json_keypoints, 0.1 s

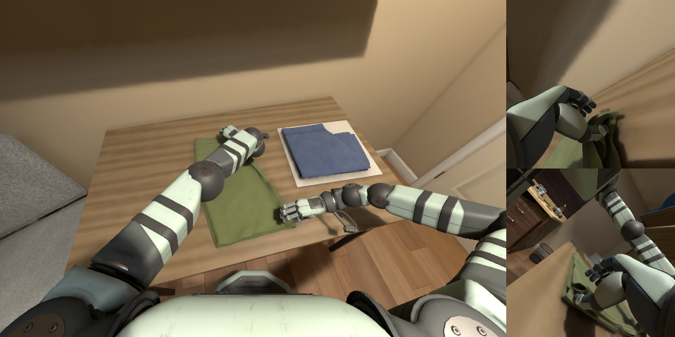R 334 -118 817, -10 56 -82, -13 81 57, 36, tips 13 15 104, 18 64 106, 4 64 105, -11 63 102. L 697 98 820, 46 28 -84, -54 -66 -52, 35, tips 13 -15 104, 18 -63 105, 3 -64 105, -10 -64 102. Base. Head 0 55. Camera 127 -2 1403, 57 0 -82, 0 -100 0
{"right": {"points": [345.8, -185.6, 916.0, 337.4, -141.2, 801.3, 329.9, -95.7, 833.2], "thumb": [12.5, 14.9, 104.5], "index": [17.7, 63.7, 105.6], "middle": [3.5, 63.6, 105.4], "ring": [-10.8, 63.2, 101.8]}, "left": {"points": [641.2, 63.8, 921.2, 681.7, 79.3, 806.0, 711.6, 115.9, 834.6], "thumb": [13.0, -15.5, 104.4], "index": [17.6, -63.0, 105.5], "middle": [3.5, -63.5, 105.3], "ring": [-10.2, -63.8, 102.5]}, "base": [0.0, 0.0, 0.000], "head": [0.002, 0.960]}

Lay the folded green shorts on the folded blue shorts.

{"right": {"points": [346.8, -192.3, 915.3, 338.4, -147.9, 800.6, 331.0, -102.4, 832.5], "thumb": [12.5, 15.0, 104.5], "index": [17.7, 64.2, 104.8], "middle": [3.2, 64.0, 104.9], "ring": [-10.8, 63.2, 101.7]}, "left": {"points": [641.4, 57.4, 922.0, 681.8, 73.0, 806.7, 711.8, 109.6, 835.4], "thumb": [12.8, -15.6, 104.4], "index": [17.9, -63.7, 105.5], "middle": [3.4, -63.6, 105.3], "ring": [-10.2, -64.0, 102.5]}, "base": [0.0, 0.2, 0.000]}
